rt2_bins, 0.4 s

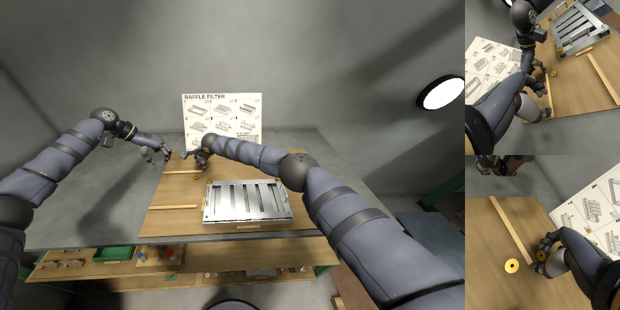R 665 142 877, 0 0 -100, 84 54 0, 32, tips 15 23 124, 24 70 125, 6 70 125, -10 40 66, -22 39 60. L 595 293 974, 0 0 -100, -29 96 0, 30, tips 15 -24 124, 24 -69 125, 7 -70 126, -10 -40 66, -21 -39 59. Base. Camera 135 0 1401, 76 0 -65, -1 -100 0

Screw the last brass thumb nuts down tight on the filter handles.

0 128 128 128 128 128 128 206 128 132 128 128 123 128 128 124 128 128 128 128 128 128 128 128 128 128 128 128 128 171 128 128 128 128 127 128 128 128 128 128 128 128 128 128 128 128 128 128
